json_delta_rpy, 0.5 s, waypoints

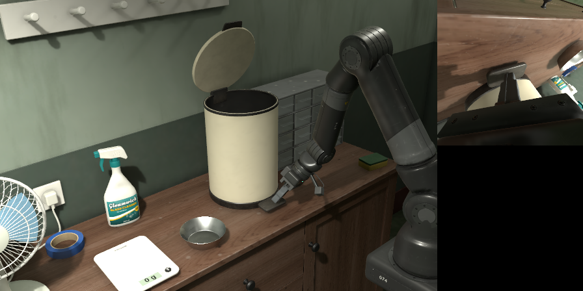R 143 -468 40, 47 -40 -78, 86 39 32, 0. Camera 1051 482 842, -53 -74 -42, -80 60 -5

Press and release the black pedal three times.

{"arm": {"position": {"x": -0.4, "y": -0.7, "z": 31.4}, "rotation": {"roll": 0.2, "pitch": 0.1, "yaw": 0.1}}}
